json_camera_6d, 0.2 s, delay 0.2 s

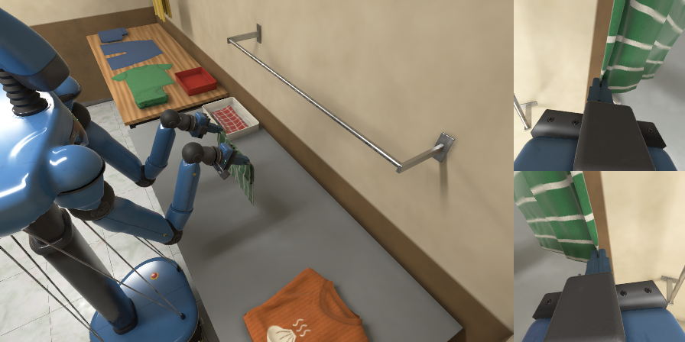R -46 -41 1139, 74 8 67, 45 -79 -40, 3. L -164 -180 1285, 74 8 67, -46 79 41, 3. Base. Camera 1133, -1 -72 -70
{"right": {"position": [-0.046, -0.041, 1.139], "rotation": [-0.501, -0.601, 0.622, 0.453, -0.795, -0.403], "gripper": 0.003}, "left": {"position": [-0.164, -0.180, 1.285], "rotation": [0.498, 0.607, -0.620, -0.456, 0.791, 0.408], "gripper": 0.003}, "base": [0.000, 0.000, 0.000]}

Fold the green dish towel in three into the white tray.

{"right": {"position": [-0.048, -0.043, 1.140], "rotation": [-0.501, -0.599, 0.624, 0.451, -0.796, -0.402], "gripper": 0.004}, "left": {"position": [-0.166, -0.182, 1.288], "rotation": [0.498, 0.604, -0.622, -0.454, 0.793, 0.407], "gripper": 0.004}, "base": [0.007, 0.052, -0.001]}
